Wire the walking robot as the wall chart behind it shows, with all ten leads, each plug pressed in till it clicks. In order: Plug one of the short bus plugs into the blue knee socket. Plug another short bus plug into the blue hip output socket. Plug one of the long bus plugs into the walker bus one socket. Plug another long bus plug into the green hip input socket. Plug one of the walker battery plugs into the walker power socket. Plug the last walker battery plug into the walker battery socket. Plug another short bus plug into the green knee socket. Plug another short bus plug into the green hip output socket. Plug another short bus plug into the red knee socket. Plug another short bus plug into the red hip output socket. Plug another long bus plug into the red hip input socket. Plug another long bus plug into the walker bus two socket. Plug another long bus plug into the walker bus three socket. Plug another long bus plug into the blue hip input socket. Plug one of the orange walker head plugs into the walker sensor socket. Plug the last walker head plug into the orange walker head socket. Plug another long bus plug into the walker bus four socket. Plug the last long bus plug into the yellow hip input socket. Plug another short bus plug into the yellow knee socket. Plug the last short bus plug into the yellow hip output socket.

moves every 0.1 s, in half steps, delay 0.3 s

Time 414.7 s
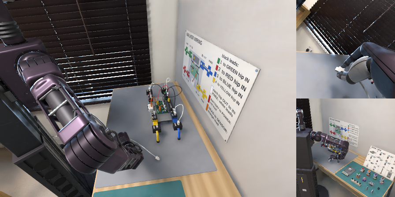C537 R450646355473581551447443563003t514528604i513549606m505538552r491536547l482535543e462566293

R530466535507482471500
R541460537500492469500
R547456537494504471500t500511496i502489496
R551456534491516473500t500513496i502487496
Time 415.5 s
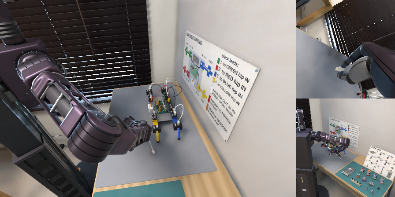C537 R465633368499586550424466556002t513528604i514549606m505538552r491536547l482535543e466555293

R546492519491536490500t501510497i501490496
R542496516492536492500t501511497i501489496
R539500514492538494500
R538500511492538494500t501513496i501487495
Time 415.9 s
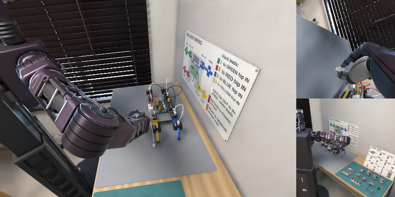C537 R476630371518589542438478575002t513528604i514549606m505538552r491536547l482535543e466550292

R539500508494536491500t501510497i500490497
R539498506494534487500i501490497
R535496505498532484500
R530494502499530480500e504494501
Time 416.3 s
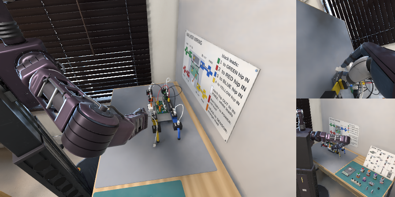C537 R483630373530590532456484588002t513528604i514549606m505538552r491536547l482535543e466550292

R526492497498526476500e505494503
R525490493499520471500t502511497i502489496
R522490490501516467500t501510497i501489496
R518494489501514467500
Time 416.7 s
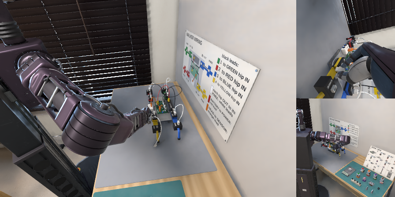C537 R491630372546586522475489596002t513528604i514549606m505538552r491536547l482535543e467549293

R516498490499514467500t501510497
R514506490499512471500i502490497
R511516493498508478500
R505520497499504488500
